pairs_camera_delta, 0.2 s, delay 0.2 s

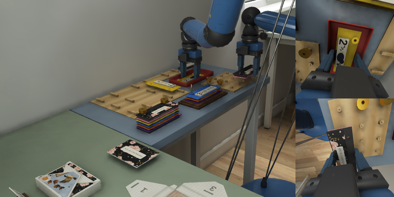R 421 -117 1415, 6 92 38, -72 -22 65, 57. L 188 -98 1497, 6 92 38, -71 -23 67, 63. Base. Camera 504, -6 -92 -38

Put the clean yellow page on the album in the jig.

R: position x=+0 y=+0 z=+0 grip=-4 | L: position x=-3 y=-20 z=-10 rotation rx=+0.2 ry=+3.5 rz=+1.4 grip=+11 | base forward=+0 left=+0 turn_left=+0.0
